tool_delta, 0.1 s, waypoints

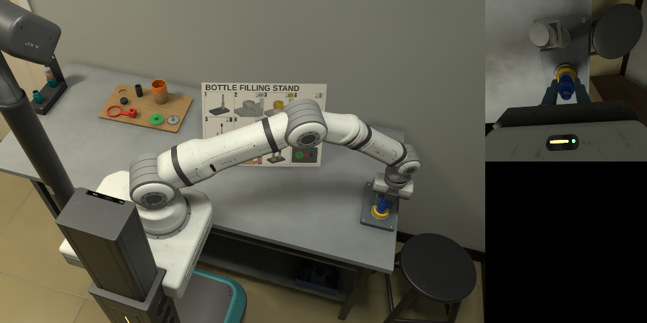R 460 1170 760, 0 100 1, 96 0 -28, 31. Base. Camera 1246, 1 78 62, 100 -1 0

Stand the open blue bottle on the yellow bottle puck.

R500500505500499500494 B501500500
